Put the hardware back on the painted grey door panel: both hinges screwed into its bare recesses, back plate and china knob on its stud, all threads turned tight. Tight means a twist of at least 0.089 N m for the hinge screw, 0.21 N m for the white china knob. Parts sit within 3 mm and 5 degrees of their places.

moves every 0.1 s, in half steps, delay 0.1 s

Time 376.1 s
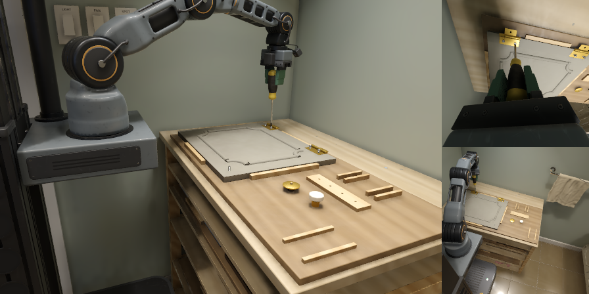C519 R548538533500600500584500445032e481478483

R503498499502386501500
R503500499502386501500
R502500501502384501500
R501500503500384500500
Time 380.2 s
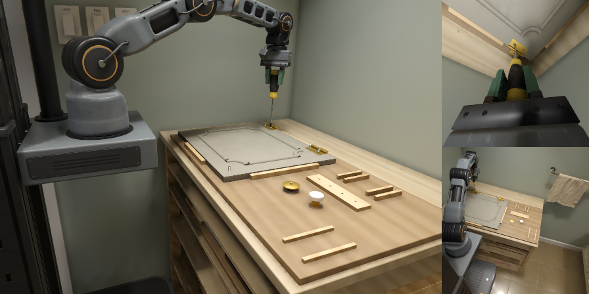C519 R548539535500600500401500517032e481480484

R497500498500386500500
R499500497500384500500
R499498497502384501500
R499498497502386501500
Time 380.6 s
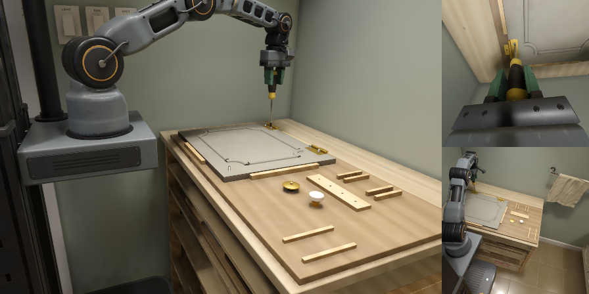C519 R548539534500600500424500435032e481479484

R499498497502386501500
R499500497502386501500
R500500496502384501500
R502500497500386500500
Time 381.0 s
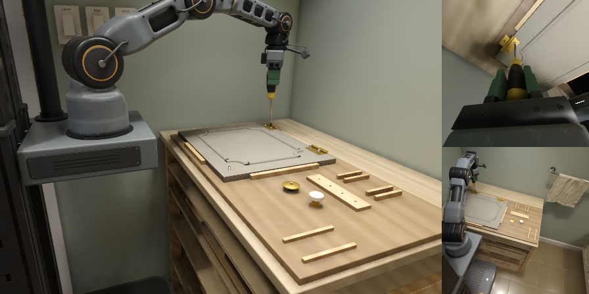C519 R548539534500600500501500400032e481478483

R502500497500386500500
R501500498502384501500
R503498499502384501500
R504498500500386500500
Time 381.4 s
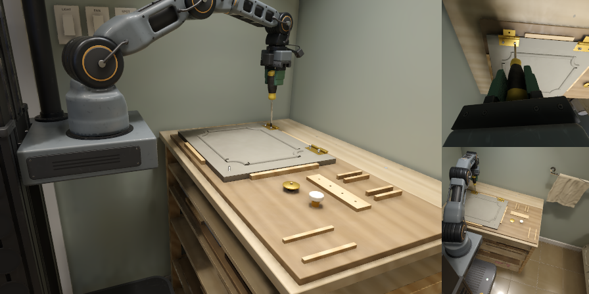C519 R548539533500600500577501436032e481478483

R503500499500386500500
R503500499502386501500
R502498501502386501500
R503500502502386501500
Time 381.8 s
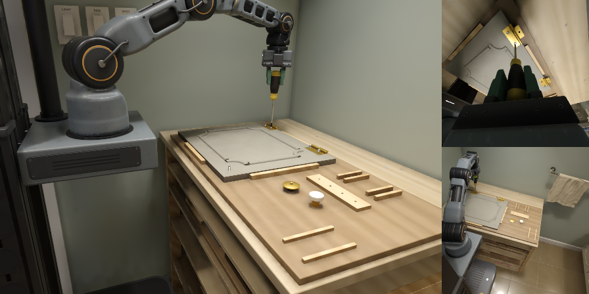C519 R549539533500600500598500518032e482479483

R501502503500392500500
R500506500500434500500
R500510500500476500500
hold
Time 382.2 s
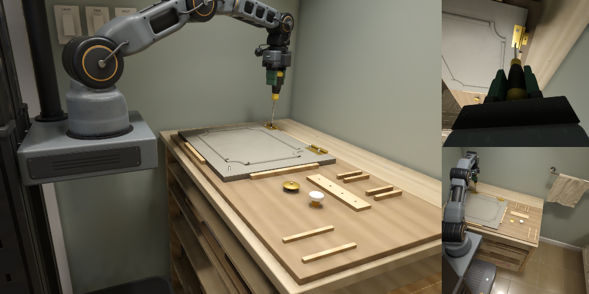C519 R549539534500600500569500572032e482480484

R500504500
hold
hold
R498504499500548500500
R499504497500596500500
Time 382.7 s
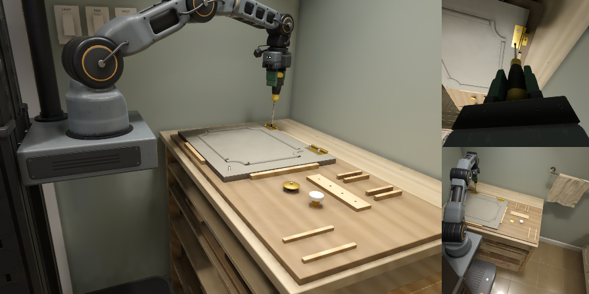C519 R549540534500600500578500562032e482480484

R498504499500612500500
R498504499498614499500
R497504498498614499500
R497504498498616499500
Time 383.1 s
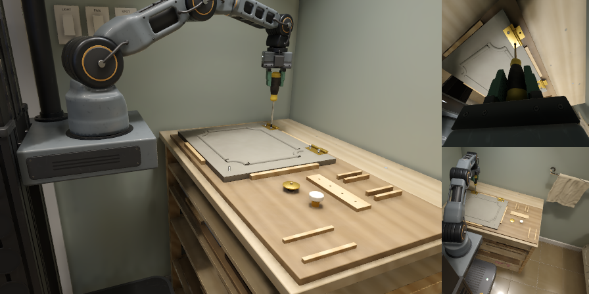C519 R548540533500600500596500472032e481479483

R498504499498616499500
R497504501497614501500
R497504501497616501500
R497504501498616499500
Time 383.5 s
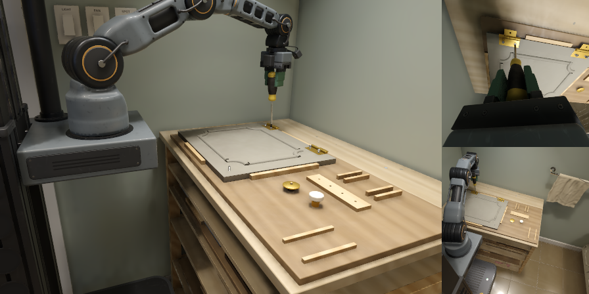C519 R548540534500600500551500414032e481479483

R497504501498614499500
R499504502497614501500
R499504502499614502500
R499504502498616499500
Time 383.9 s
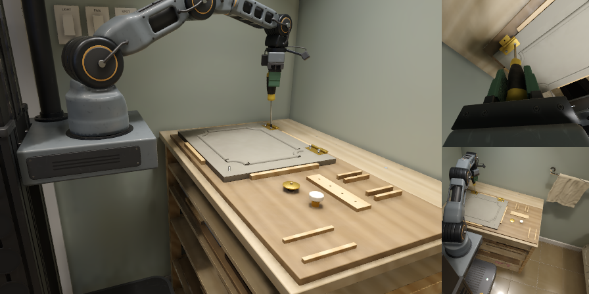C519 R548540534500600500469500405032e481479483

R499504502498616499500
R501504503497616501500
R502504501499616502500
R500504500499616502500
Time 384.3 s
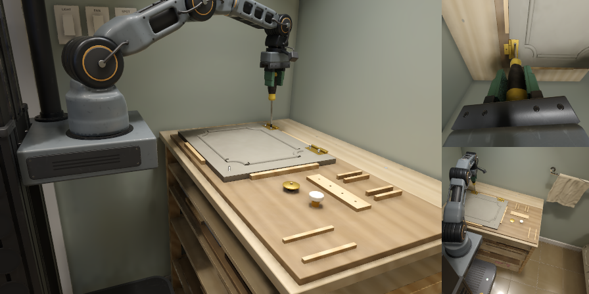C519 R548540535500600500408500462032e481480484

R500504500497614501500
R500504500497614501500
R500504500497614501500
R501504498499608502500
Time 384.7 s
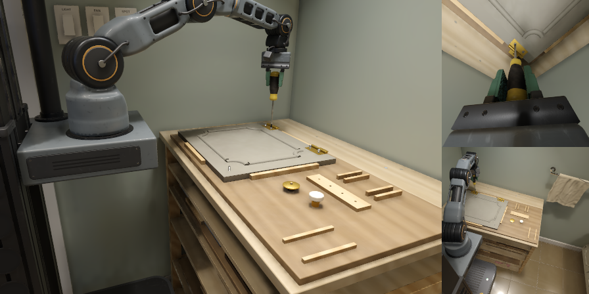C519 R549540535500600500410500544032e482480484

R500498500499568502500
R500492500499520502500
R497490501500468500500
R496494500502426501500
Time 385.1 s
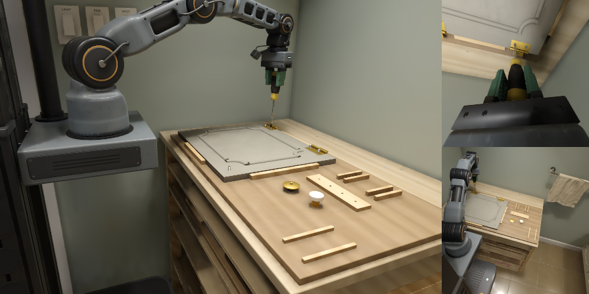C519 R549539535500600500420500560032e482480484

R497498501502400501500
R498500499502390501500
R498500499502388501500
R497498498502384501500
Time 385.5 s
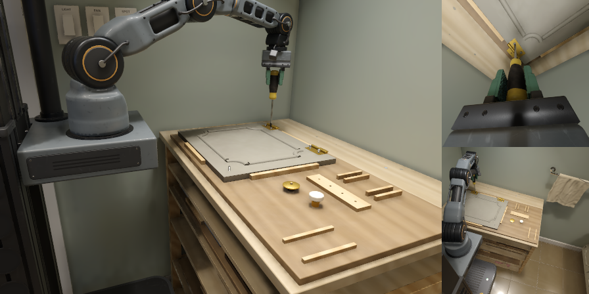C519 R548539535500600500401500485032e481480484

R497500498500384500500
R498500496500386500500
R499498497502386501500
R501498498502386501500
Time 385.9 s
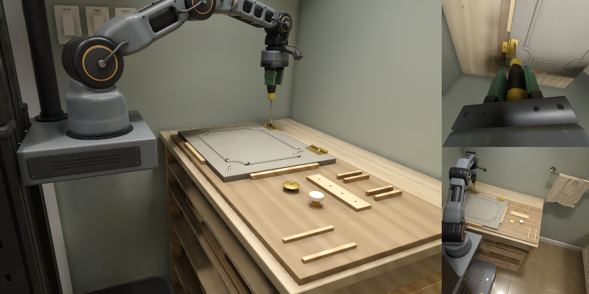C519 R548539534500600500449500414032e481479484

R500498496502386501500
R500500496502386501500
R502500497502384501500
R503500499500386500500
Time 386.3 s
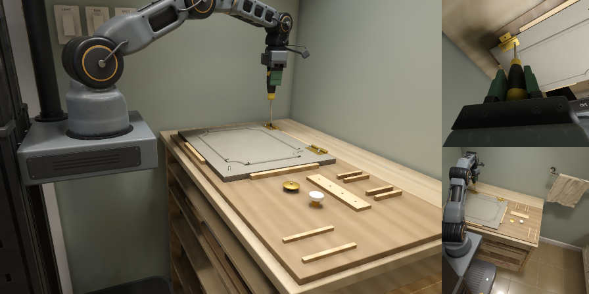C519 R548539533500600500532500405032e481478483

R503500499500384500500
R501500498502386501500
R504498498502384501500
R503498499502384501500
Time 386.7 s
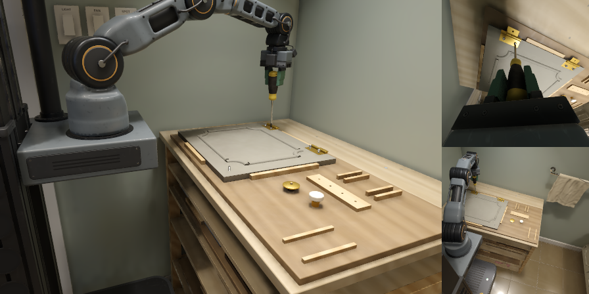C519 R548539533500600500597500475032e481479483

R502500501500386500500
R503500502500386500500
R503498502502386501500
R502500501502392501500
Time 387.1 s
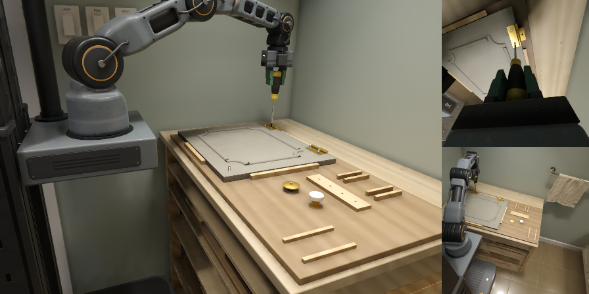C519 R549539534500600500587500549032e482480483

R500506500500434500500
R500512500500478500500
R500510500
hold
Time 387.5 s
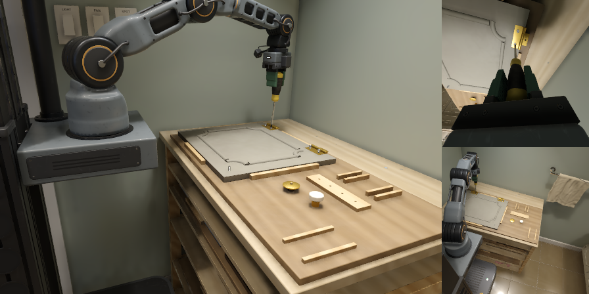C519 R549540534500600500569500572032e482480484

hold
R498504499500548500500
R498504499498596499500
R498504499498614499500
R498504499500616500500
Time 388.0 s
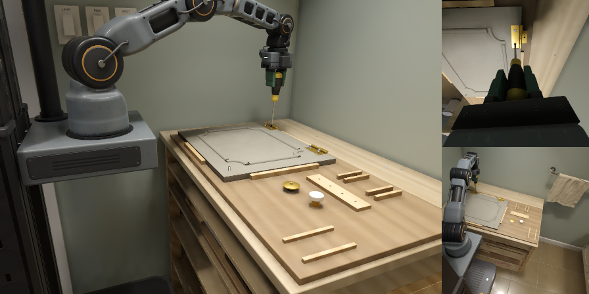C519 R549540534500600500594500535032e482480483

R497504498500616500500
R497504498498616499500
R497504501497616501500
R497504501497618501500
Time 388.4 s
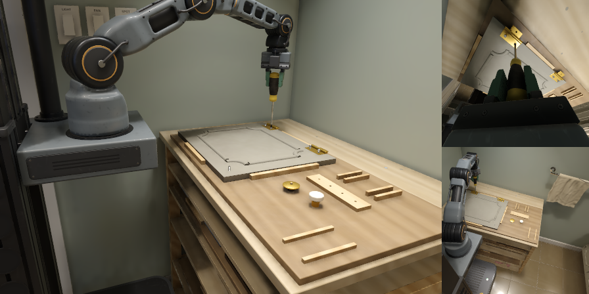C519 R548540533500600500587500451032e481479483

R497504501498616499500
R497504501498616499500
R497504501500616500500
R499504502499616502500
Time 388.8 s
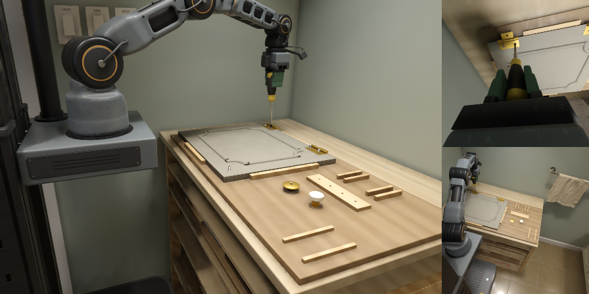C519 R548540534500600500508500400032e481478483

R499504502497618501500
R499504502497612501500
R497504501500588500500
R498504499499566502500
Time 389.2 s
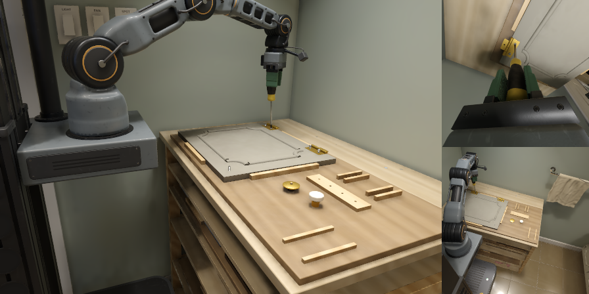C519 R548540534500600500440500420032e481479484

R500504500499554502500
R499504502499548502500
R497504501499530502500
R498504499499512502500
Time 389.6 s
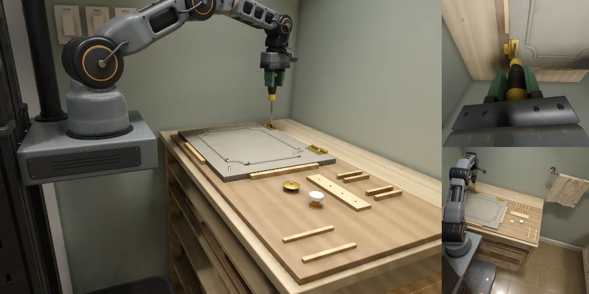C519 R548540534500600501415501447032e481479484

R498504499
hold
R498504499499504502500
R498504499499514502500
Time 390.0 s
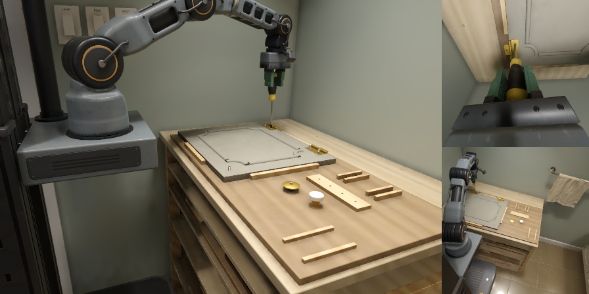C519 R548540534500600501414501450032e481479484

R500504500499526502500
R499504502499532502500
R497504501499534502500
R497504501499534502500
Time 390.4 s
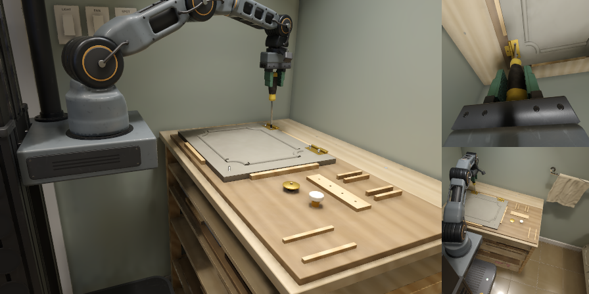C519 R548540535500600500406500466032e481479484

R500500500500494500500
hold
hold
hold
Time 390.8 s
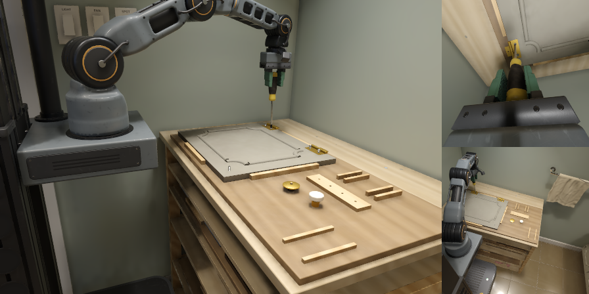C519 R548540535500600500406500467032e481479484

hold
R500500500500522500500
R502502501500538500500
R502502501500528500500
hold
